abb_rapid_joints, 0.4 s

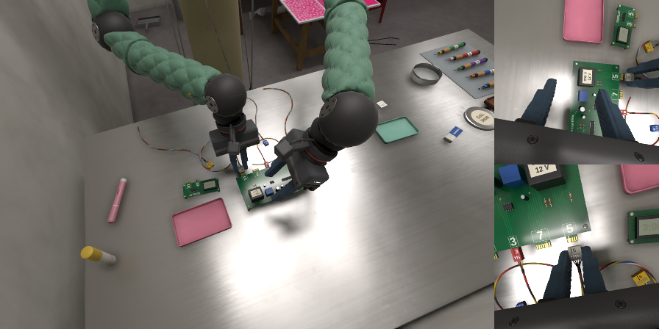R joints 28 12 -37 84 18 -86 28, 820 -46 32, 25 3 -97, 12 -99 0, 14. L joints 45 11 -37 61 61 -81 114, 936 11 116, -1 -53 -85, -100 1 0, 50. Torso joints 900. Camera 1166 -81 596, -52 8 -85, 22 97 -4
T_ROB_R: MoveAbsJ [27.5,11.6,-37.5,84.3,17.9,-86.3,28.3], vmax, fine, tool0;
T_ROB_R: g_MoveTo 14.4;
T_ROB_L: MoveAbsJ [44.5,10.5,-36.8,61.4,60.7,-81.3,113.8], vmax, fine, tool0;
T_ROB_L: g_MoveTo 49.8;
Set_torso [900.4];

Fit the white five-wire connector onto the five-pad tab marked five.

T_ROB_R: MoveAbsJ [27.8,11.6,-37.5,83.8,18.3,-86.2,27.7], vmax, fine, tool0;
T_ROB_R: g_MoveTo 0.4;
